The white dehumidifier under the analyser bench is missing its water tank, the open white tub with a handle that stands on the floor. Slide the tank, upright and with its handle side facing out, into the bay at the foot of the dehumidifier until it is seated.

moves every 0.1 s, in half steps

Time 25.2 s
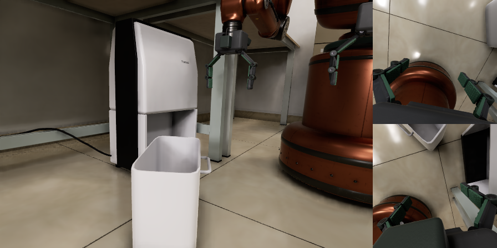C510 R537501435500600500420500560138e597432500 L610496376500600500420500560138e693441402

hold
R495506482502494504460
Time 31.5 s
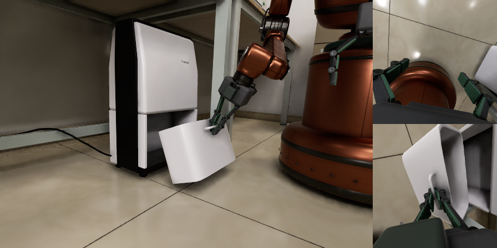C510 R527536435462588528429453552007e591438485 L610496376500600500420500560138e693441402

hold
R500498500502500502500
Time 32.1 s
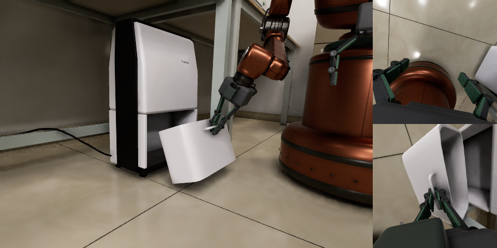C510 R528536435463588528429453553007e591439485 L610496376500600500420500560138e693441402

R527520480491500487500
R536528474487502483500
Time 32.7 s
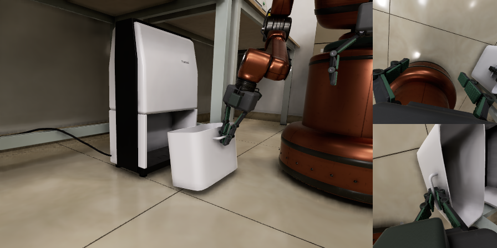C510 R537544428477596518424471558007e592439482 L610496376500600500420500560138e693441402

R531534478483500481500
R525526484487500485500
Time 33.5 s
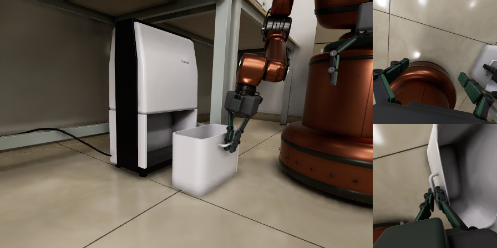C510 R541549425485598511422482560010e592439482 L610496376500600500420500560138e693441402

hold
hold
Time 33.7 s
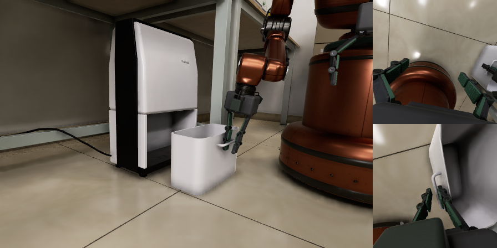C510 R541549425486598511422482560021e592439482 L610496376500600500420500560138e693441402

hold
R502494500
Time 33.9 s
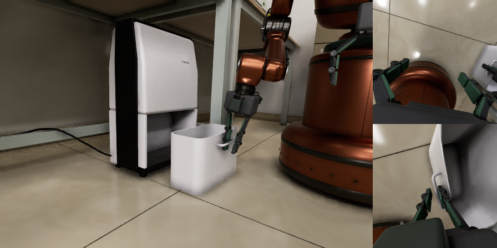C510 R541549425486598511422482560021e592439482 L610496376500600500420500560138e693441402

R504488498
R504480496
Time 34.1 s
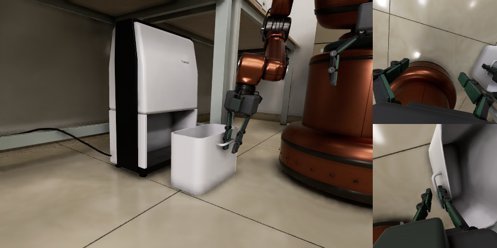C510 R541548425486598511422483560022e592439482 L610496376500600500420500560138e693441402

R504476494e501496512
Re499496510
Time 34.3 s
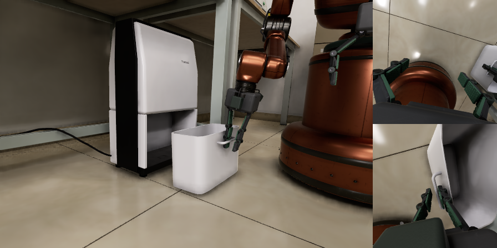C510 R541546425487599510422483560021e592439483 L610496376500600500420500560138e693441402

hold
hold
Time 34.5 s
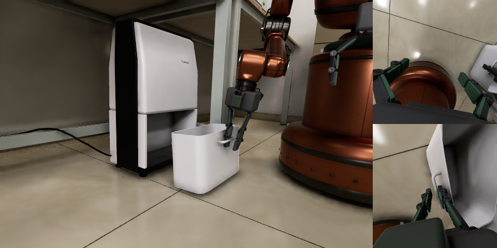C510 R541546425487599510422483560021e592439483 L610496376500600500420500560138e693441402

hold
hold
R504502498
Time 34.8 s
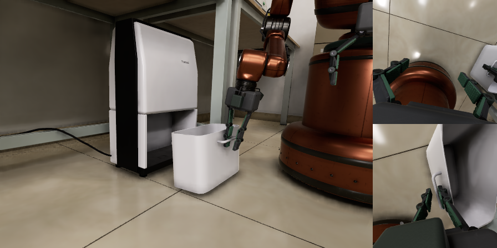C510 R541546425487599510422483560021e592439483 L610496376500600500420500560138e693441402

R506506496
R508510493500502502500
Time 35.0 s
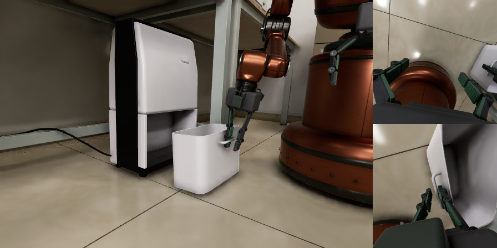C510 R542546424487599510422483560021e592439483 L610496376500600500420500560138e693441402

R511512491
R511512491
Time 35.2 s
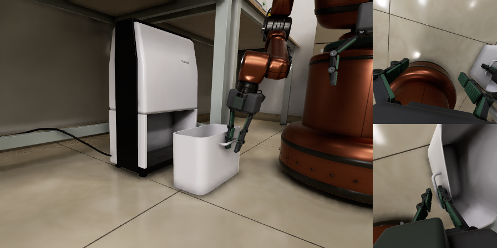C510 R543547423486598510422483560021e592439482 L610496376500600500420500560138e693441402

R508512493500502500500
R504504494502502502500
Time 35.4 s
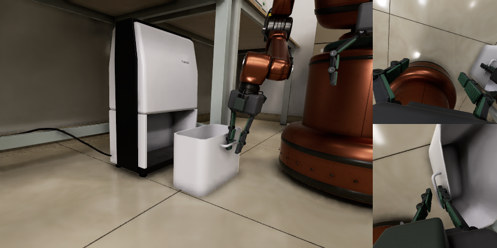C510 R543548423486598511422482560022e593440481 L610496376500600500420500560138e693441402

R504498496502502502500
R504492496504500504500
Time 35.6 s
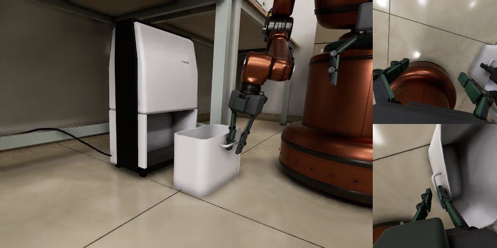C510 R544548423485598512423481561022e593440481 L610496376500600500420500560138e693441402

R502488498506500506500
R502488498
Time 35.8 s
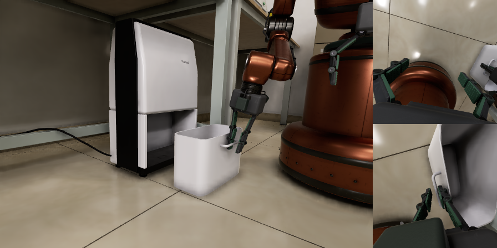C510 R544547423483598513423479560021e594440480 L610496376500600500420500560138e693441402

hold
hold
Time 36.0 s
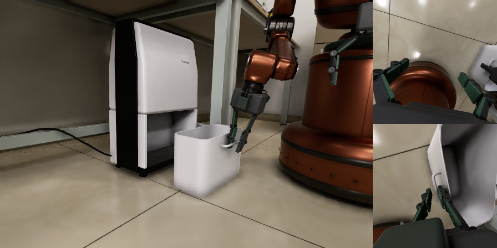C510 R544546422483598514423478560021e594440480 L610496376500600500420500560138e693441402

hold
R498500502506502506500
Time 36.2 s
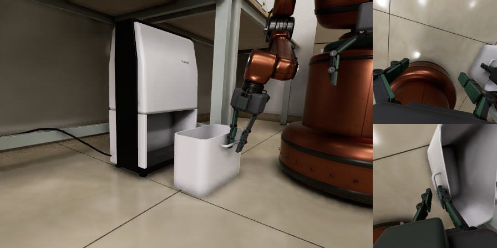C510 R544546422483597514423478560021e594440480 L610496376500600500420500560138e693441402

R496502504509502513500
R496506504509502513500
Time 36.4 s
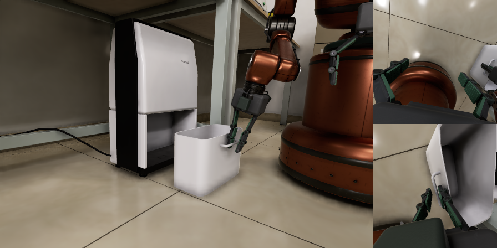C510 R543546423479596517425474560021e595440479 L610496376500600500420500560138e693441402

R498508504
hold
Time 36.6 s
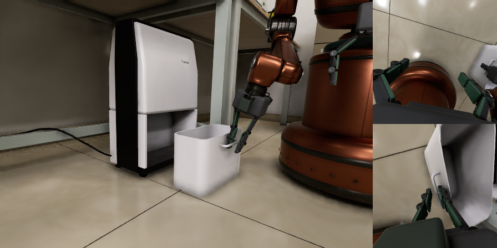C510 R543547423477596518425471560021e595440478 L610496376500600500420500560138e693441402

hold
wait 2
R498500500500500500479
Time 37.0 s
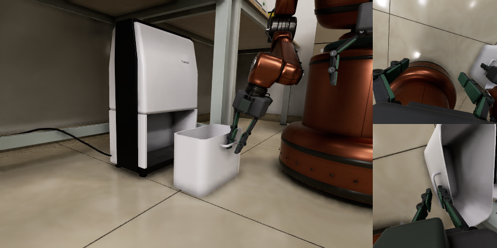C510 R543547423477596518425471560021e595441478 L610496376500600500420500560138e693441402

hold
hold
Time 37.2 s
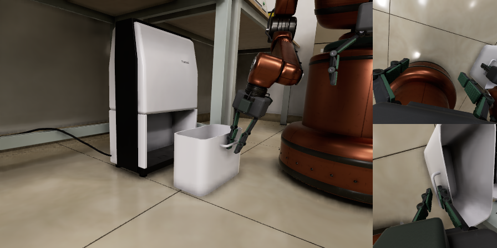C510 R543547423477596519426470560017e595441478 L610496376500600500420500560138e693441402

hold
hold
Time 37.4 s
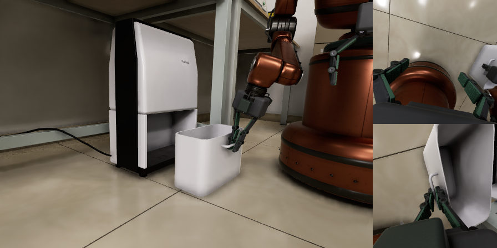C510 R543547423477596519425470560007e595441478 L610496376500600500420500560138e693441402

hold
hold
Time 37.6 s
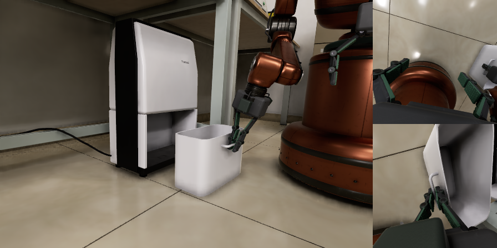C510 R543547423477596519425470560006e595441478 L610496376500600500420500560138e693441402

hold
R500500500
R498500502
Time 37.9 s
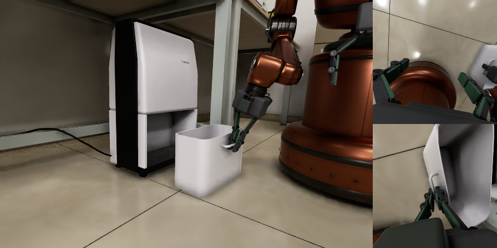C510 R543547423477596519425471560006e595441477 L610496376500600500420500560138e693441402

R498500504
R496500504
hold
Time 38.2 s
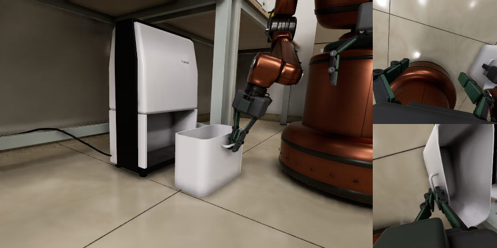C510 R543547423477596518425471560006e595441478 L610496376500600500420500560138e693441402

R496498504
R498494504
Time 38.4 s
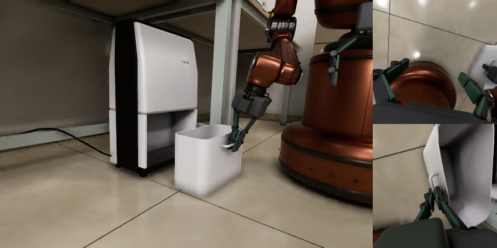C510 R543547423477596518425471560006e595441478 L610496376500600500420500560138e693441402

R498484502
R496470504504500504500
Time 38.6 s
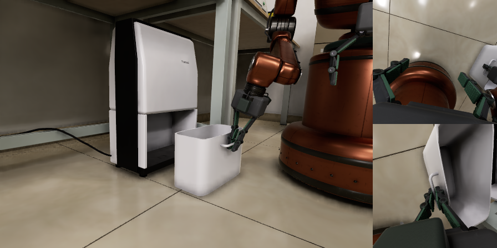C510 R542547424477596518425471560006e595440478 L610496376500600500420500560138e693441402

R494456506505500508500
R481448515509498513500
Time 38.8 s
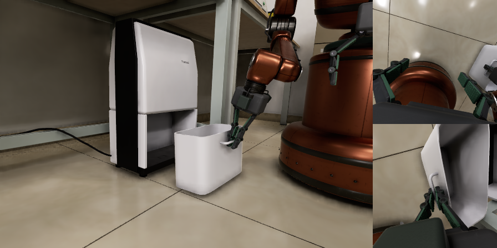C510 R542544424477595519426470560006e595440479 L610496376500600500420500560138e693441402

R460448529513496517500
R441454542515496519500
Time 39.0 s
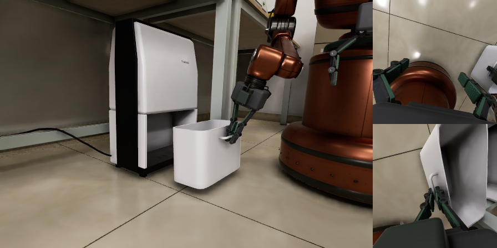C510 R540540426473594521426465558006e596440481 L610496376500600500420500560138e693441402

R433464550515496519500
R437476550513496517500
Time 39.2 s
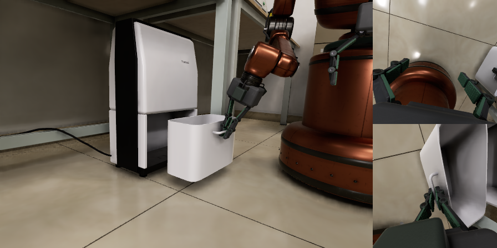C510 R535537430468592524427460556006e594439483 L610496376500600500420500560138e693441402

R447486541511496515500
R462494530
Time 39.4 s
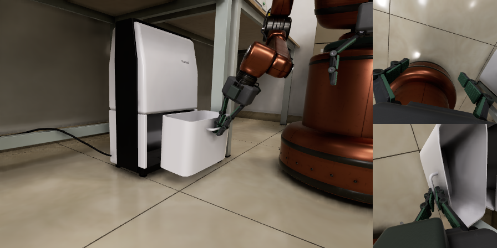C510 R530536433465590527428456554006e592439484 L610496376500600500420500560138e693441402

hold
R490496507504500504500
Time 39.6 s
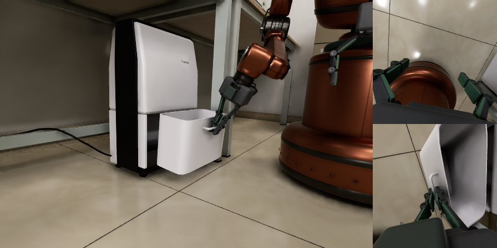C510 R528536435463589528429454553006e592438485 L610496376500600500420500560138e693441402

R498496502504500504500
hold
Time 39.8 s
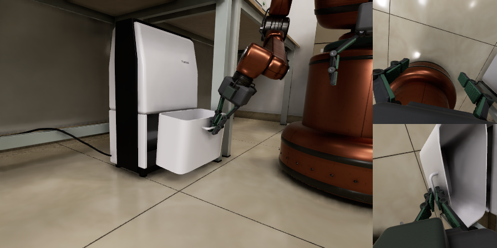C510 R527536435463588528429453553006e591438485 L610496376500600500420500560138e693441402

hold
hold
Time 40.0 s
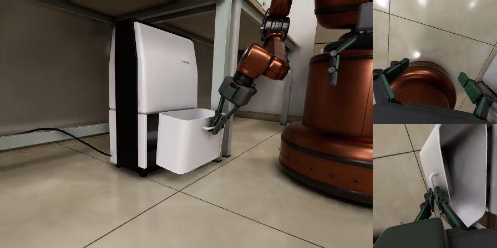C510 R527536435462588528429453552006e591438485 L610496376500600500420500560138e693441402

hold
Re523504487
Re544508475
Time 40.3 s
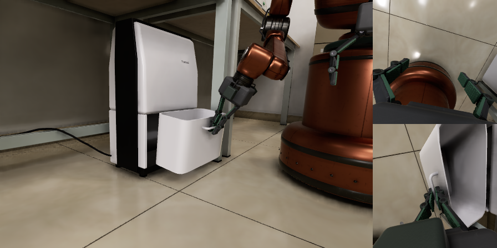C510 R527536435462588528429453552006e592439484 L610496376500600500420500560138e693441402

R500498500e558510466
Re550508467
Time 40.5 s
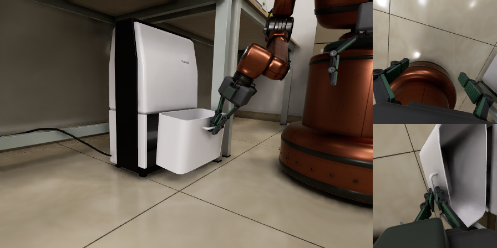C510 R527536435462588528429453552006e596439482 L610496376500600500420500560138e693441402

hold
hold
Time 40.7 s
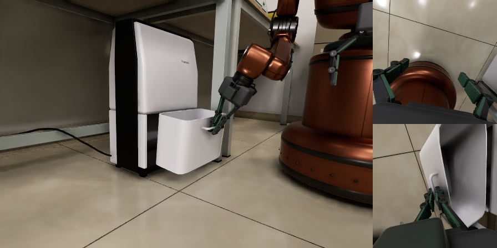C510 R527536435462588528429453552006e599440480 L610496376500600500420500560138e693441402

hold
hold
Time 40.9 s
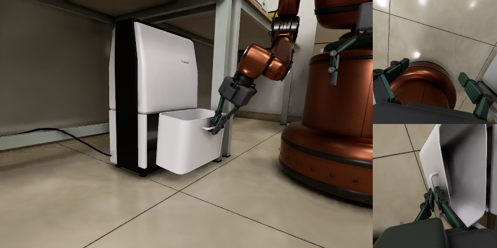C510 R527536435462588528429453552006e600440480 L610496376500600500420500560138e693441402

R502498500496498496500
R500498500491496489500
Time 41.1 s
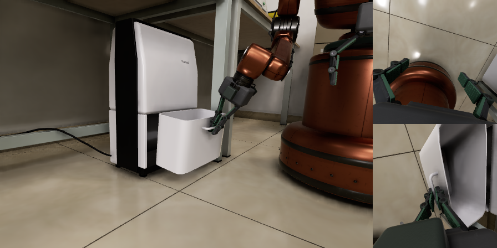C510 R527536435463588528429453552006e600440480 L610496376500600500420500560138e693441402

R492498507
R481498513
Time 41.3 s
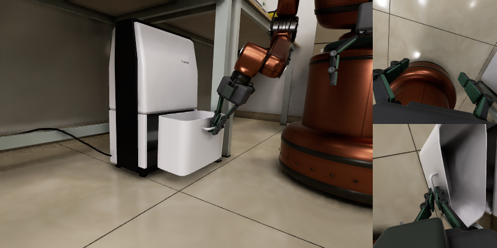C510 R527536435466591524426458553006e599439482 L610496376500600500420500560138e693441402

R466498526500500500500
R452496537
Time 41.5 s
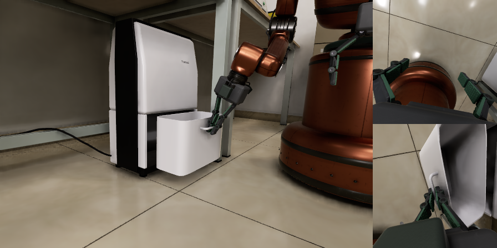C510 R525536437467591524426459553006e598439483 L610496376500600500420500560138e693441402

R433496550
R418496559
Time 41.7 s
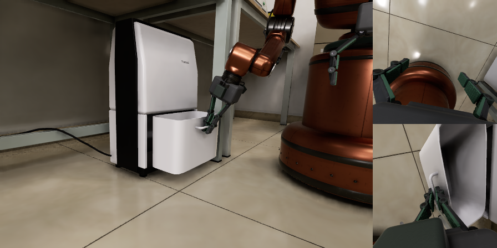C510 R522536439467591523426459553006e596439484 L610496376500600500420500560138e693441402

R410496566
R407498568
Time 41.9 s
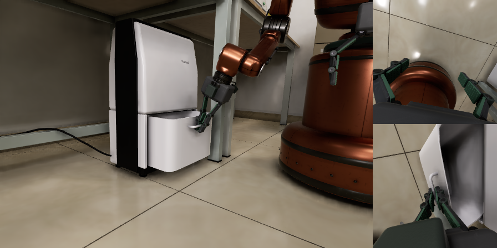C510 R514536446467591523426460553006e591438486 L610496376500600500420500560138e693441402

R412498566
R418500561
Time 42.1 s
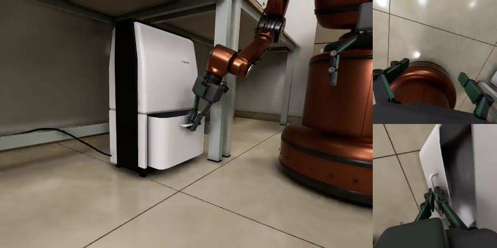C510 R506536451467592523426460553006e587437488 L610496376500600500420500560138e693441402

R428500554
R441500542
